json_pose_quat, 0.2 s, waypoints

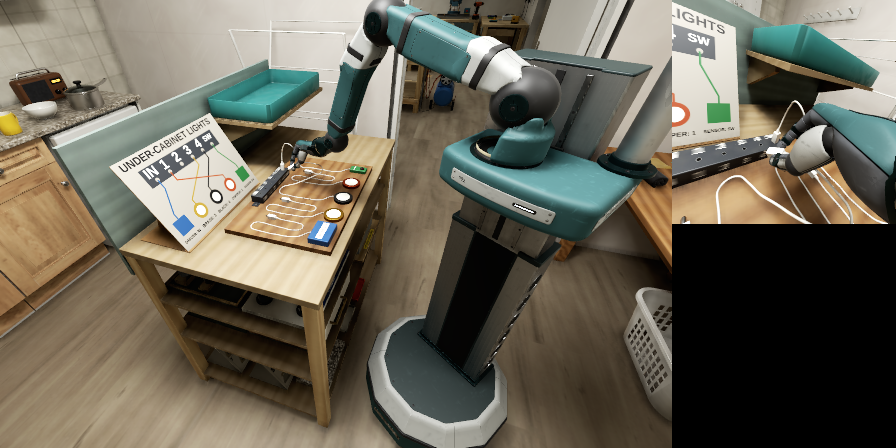R 212 -651 101, 40 -35 -85, -27 -93 25, 1, tips 15 36 124, 16 60 126, 7 44 65. Base. Camera 696 269 644, -46 -63 -62, -80 60 -2
{"arm": {"position": [0.212, -0.651, 0.101], "rotation": [0.157, 0.956, -0.106, 0.226], "gripper": 0.001, "thumb": [0.015, 0.036, 0.124], "index": [0.016, 0.060, 0.126], "middle": [0.007, 0.044, 0.065]}, "base": [0.000, 0.000, 0.000]}

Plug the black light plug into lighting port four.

{"arm": {"position": [0.215, -0.655, 0.107], "rotation": [0.149, 0.973, -0.052, 0.170], "gripper": 0.000, "thumb": [0.017, 0.043, 0.122], "index": [0.017, 0.052, 0.123], "middle": [0.007, 0.044, 0.064]}}
